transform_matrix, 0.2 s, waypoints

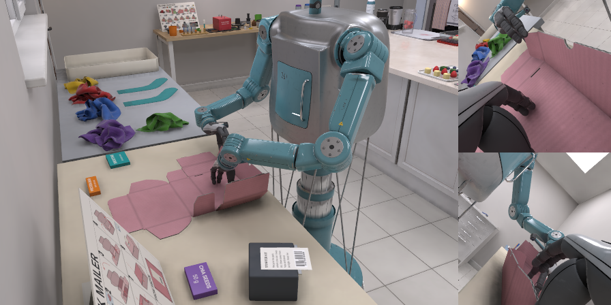R 322 -129 61, 7 71 -70, 7 70 71, 78, tips 16 0 124, 21 93 126, 4 93 125. L 411 40 16, 2 -2 -100, 0 100 -2, 96, tips 15 10 123, 21 -103 125, 4 -104 125. Base. Camera 890 1106 718, -38 -81 -44, -90 44 -3
right matrix: -0.996 0.068 0.065 0.322 0.094 0.701 0.707 -0.129 0.002 0.710 -0.704 0.061; gripper: 0.078; thumb: 0.016 0.000 0.124; index: 0.021 0.093 0.126; middle: 0.004 0.093 0.125
left matrix: -1.000 0.004 0.022 0.411 0.003 1.000 -0.021 0.040 -0.022 -0.021 -1.000 0.016; gripper: 0.096; thumb: 0.015 0.010 0.123; index: 0.021 -0.103 0.125; middle: 0.004 -0.104 0.125
base: 0.000 0.000 0.000

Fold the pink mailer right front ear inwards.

right matrix: -0.996 0.069 0.065 0.351 0.094 0.701 0.707 -0.117 0.003 0.710 -0.704 0.076; thumb: 0.015 0.000 0.124
left matrix: -1.000 0.008 0.000 0.407 0.008 0.999 0.048 0.044 0.001 0.048 -0.999 -0.001; thumb: 0.016 0.008 0.123; middle: 0.004 -0.102 0.128
